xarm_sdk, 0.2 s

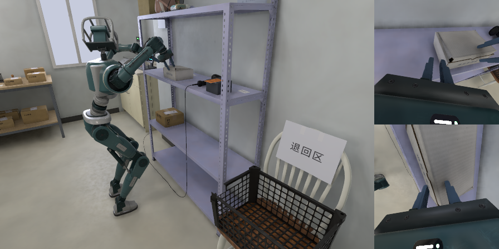R 506 -62 1116, 43 -2 -90, 90 -2 43, 40. L 487 125 1144, 78 -32 -54, -40 -92 -3, 16. Base. Camera -317 -1678 1406, 47 79 -40, 85 -52 -3
right.set_servo_cartesian([506.2, -62.0, 1116.4, 154.5, 0.7, 88.7])
right.set_gripper_position(310)
left.set_servo_cartesian([486.9, 125.4, 1144.1, -176.8, -57.5, -26.2])
left.set_gripper_position(127)
base.move(0.0, 0.0, 0.0)

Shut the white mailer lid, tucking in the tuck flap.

right.set_servo_cartesian([504.3, -61.9, 1103.4, 155.0, 0.5, 88.7])
right.set_gripper_position(306)
left.set_servo_cartesian([486.7, 125.6, 1144.4, -176.8, -57.5, -26.2])
base.move(-0.1, 0.0, 0.0)
